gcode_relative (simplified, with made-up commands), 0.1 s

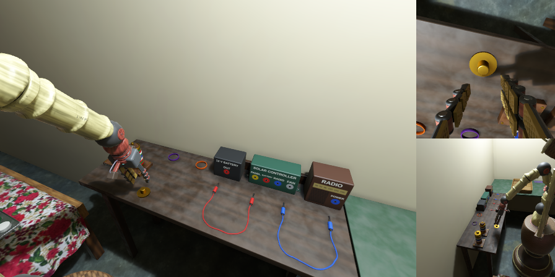R 403 294 83, 25 19 -95, -59 81 0, 50. Camera 197 -314 630, 60 60 -53, 70 -71 -1

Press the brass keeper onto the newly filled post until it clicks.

G91 G1 X-0.4 Y-1.8 Z-6.0
